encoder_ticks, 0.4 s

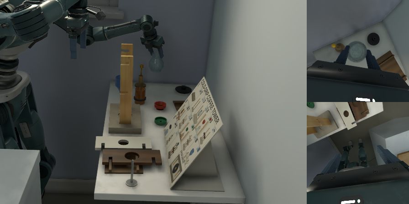R joints 108 44 -84 126 -68 97 -96, 325 -137 416, 0 0 -100, 0 -100 0, 110. L joints 33 36 -8 77 10 -91 54, 545 526 206, 25 45 -86, 87 -48 0, 49. Torso joints 489. Base. Camera 709 -1516 890, -7 90 -42, 99 11 6
3282,2550,1089,3479,1272,3150,952,110,2429,2463,1963,2922,2167,1009,2667,49,489,0,0,2048

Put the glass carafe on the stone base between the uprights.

3283,2550,1089,3480,1272,3150,953,110,2255,2456,1980,3200,2178,911,2708,44,489,0,0,2048
